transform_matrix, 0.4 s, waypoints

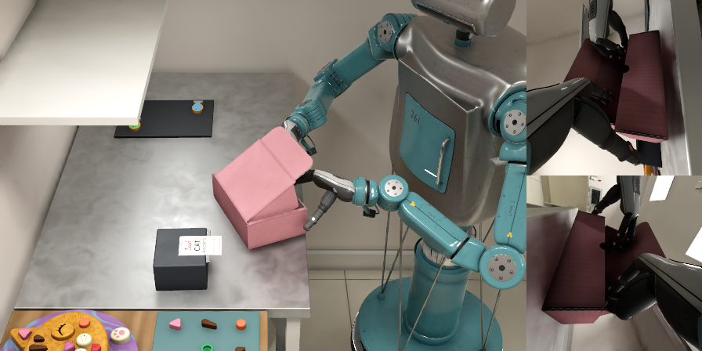R 527 -134 970, 93 1 -37, 19 84 50, 0, tips 14 29 123, 20 40 122, 4 45 124. L 524 42 970, 93 1 -37, -22 83 -51, 96, tips 15 12 123, 21 -105 124, 4 -106 125. Base. Camera 1133 1158 2015, -34 -72 -60, -90 43 0
right matrix: -0.318 0.194 0.928 0.527 0.540 0.841 0.010 -0.134 -0.779 0.505 -0.373 0.970; gripper: 0.000; thumb: 0.014 0.029 0.123; index: 0.020 0.040 0.122; middle: 0.004 0.045 0.124
left matrix: -0.305 -0.217 0.927 0.524 -0.550 0.835 0.014 0.042 -0.777 -0.506 -0.374 0.970; gripper: 0.096; thumb: 0.015 0.012 0.123; index: 0.021 -0.105 0.124; middle: 0.004 -0.106 0.125
base: 0.000 0.000 0.000

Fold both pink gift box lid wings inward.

right matrix: -0.322 0.196 0.926 0.527 0.544 0.839 0.011 -0.134 -0.775 0.508 -0.377 0.969; thumb: 0.024 0.052 0.115; index: 0.019 0.031 0.116; middle: 0.006 0.035 0.117
left matrix: -0.305 -0.217 0.927 0.522 -0.551 0.835 0.014 0.044 -0.777 -0.506 -0.374 0.970; thumb: 0.016 0.012 0.123; index: 0.021 -0.106 0.125
